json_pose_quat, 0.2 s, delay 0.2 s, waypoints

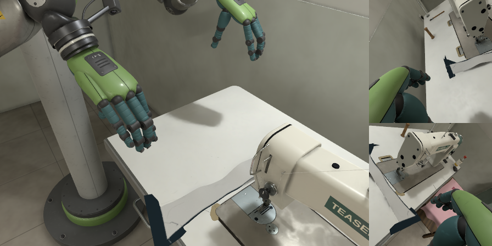R 601 -179 980, 1 -1 -100, 100 4 1, 96, tips 15 -12 123, 21 106 124, 4 106 125, -13 107 122, -28 104 102. L 609 196 992, 0 0 -100, -100 0 0, 96, tips 15 12 123, 21 -106 124, 4 -106 125, -13 -107 122, -28 -104 102. Camera 903 -406 1279, -47 62 -63, 80 60 0
{"right": {"position": [0.601, -0.179, 0.980], "rotation": [0.007, 0.694, 0.720, -0.002], "gripper": 0.096, "thumb": [0.015, -0.012, 0.123], "index": [0.021, 0.106, 0.124], "middle": [0.004, 0.106, 0.125], "ring": [-0.013, 0.107, 0.122], "little": [-0.028, 0.104, 0.102]}, "left": {"position": [0.609, 0.196, 0.992], "rotation": [0.000, 0.707, -0.707, 0.000], "gripper": 0.096, "thumb": [0.015, 0.012, 0.123], "index": [0.021, -0.106, 0.124], "middle": [0.004, -0.106, 0.125], "ring": [-0.013, -0.107, 0.122], "little": [-0.028, -0.104, 0.102]}}

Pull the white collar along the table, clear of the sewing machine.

{"right": {"position": [0.639, -0.113, 0.940], "rotation": [0.092, 0.553, 0.828, -0.018], "thumb": [0.015, -0.009, 0.123], "index": [0.021, 0.102, 0.125], "middle": [0.004, 0.102, 0.125], "ring": [-0.012, 0.102, 0.122], "little": [-0.028, 0.102, 0.104]}, "left": {"position": [0.616, 0.220, 1.002]}}
